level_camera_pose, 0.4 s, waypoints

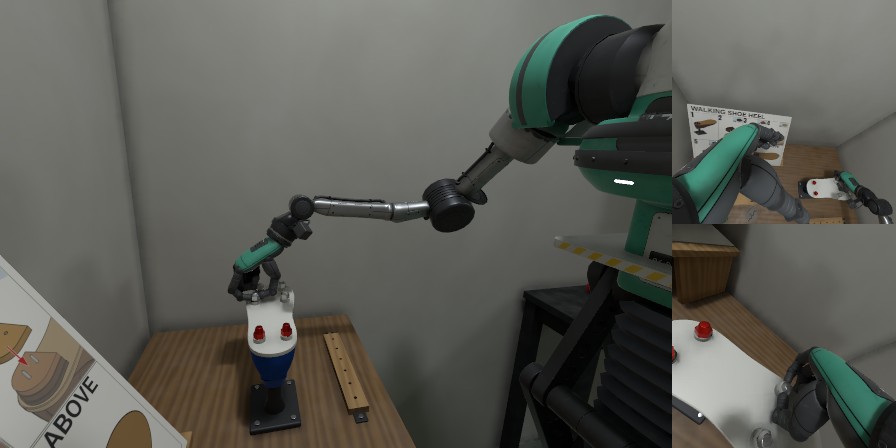R -162 326 627, 2 100 0, -95 1 -32, 4, tips 17 33 105, 18 62 107, 7 44 71, -10 40 63, -21 39 57. L -37 -151 229, -13 68 72, 85 -29 43, 96, tips 15 12 123, 21 -106 124, 4 -106 125, -13 -107 122, -28 -104 102. Base. Camera 494, 1 24 97, 100 -2 0
R459581407502600500405501468004t500500500i500500500m500500500r500500500l500500500 L491462307487568572585471543096t500500500i500500500m500500500r500500500l500500500 B500500500

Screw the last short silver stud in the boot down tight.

R460581407501600500418501557000t501507497i501493497m500500495r500500496l500500497
